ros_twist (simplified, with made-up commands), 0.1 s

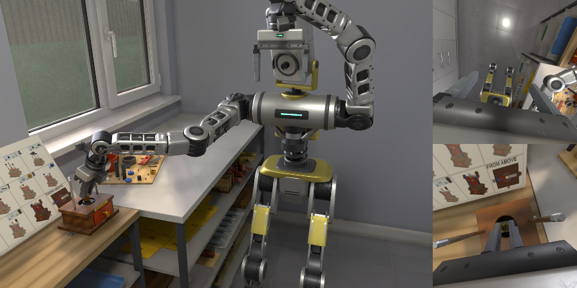R 516 -597 106, 0 -47 -88, -100 0 1, 17. L 403 13 485, 0 0 -100, 0 -100 0, 110. Base. Camera 1306 192 624, -88 -35 -33, -36 93 -3

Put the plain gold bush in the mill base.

right_twist: {linear: {x: 0.000, y: 0.001, z: -0.010}, angular: {x: 0.00, y: 0.00, z: 0.00}}
right_gripper: {position: 0.000}
left_twist: {linear: {x: 0.000, y: 0.000, z: 0.000}, angular: {x: 0.00, y: 0.00, z: 0.00}}
left_gripper: {position: 0.110}
cmd_vel: {linear: {x: 0.000, y: 0.000}, angular: {z: 0.00}}
